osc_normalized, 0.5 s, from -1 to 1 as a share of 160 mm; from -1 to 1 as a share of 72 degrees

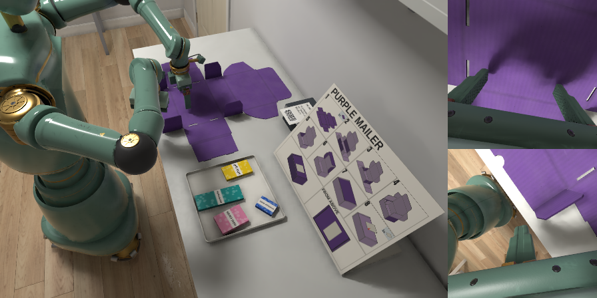R 394 -142 82, -6 10 -99, 92 -37 -10, 0. L 531 1 29, 0 0 -100, 3 -100 0, 106. Base. Camera 393 -888 828, 20 59 -79, 95 -32 0

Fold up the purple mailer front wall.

[-0.006, 0.004, -0.188, -0.049, -0.056, 0.276, 1.00, -0.002, 0.002, -0.002, 0.000, 0.000, 0.000, -0.92, 0.000, 0.000, 0.000]
